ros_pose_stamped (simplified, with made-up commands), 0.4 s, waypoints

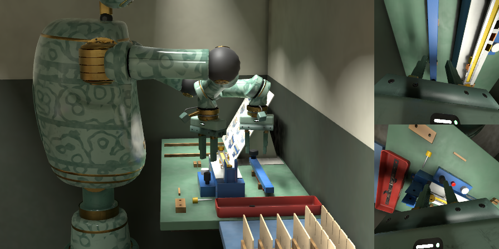R 345 -14 952, 0 0 -100, -67 74 0, 33. L 520 134 930, -1 1 -100, -98 21 1, 46. Base. Camera 209 -1718 1425, 4 98 -21, 100 -5 -1
right_pose: {position: {x: 0.3454, y: -0.0141, z: 0.9525}, orientation: {x: 0.359, y: -0.933, z: -0.001, w: 0.002}}
right_gripper: {position: 0.0331}
left_pose: {position: {x: 0.5198, y: 0.1342, z: 0.9299}, orientation: {x: 0.628, y: -0.778, z: -0.006, w: 0.001}}
left_gripper: {position: 0.0460}
base: {forward: 0.0000, left: 0.0000, turn_left: 0.000}

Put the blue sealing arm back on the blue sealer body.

right_pose: {position: {x: 0.3264, y: -0.0298, z: 0.9315}, orientation: {x: 0.699, y: -0.715, z: 0.001, w: 0.002}}
right_gripper: {position: 0.0402}
left_pose: {position: {x: 0.5317, y: 0.1223, z: 0.9230}, orientation: {x: 0.707, y: -0.707, z: -0.001, w: -0.001}}
base: {forward: -0.0001, left: 0.0000, turn_left: 0.000}
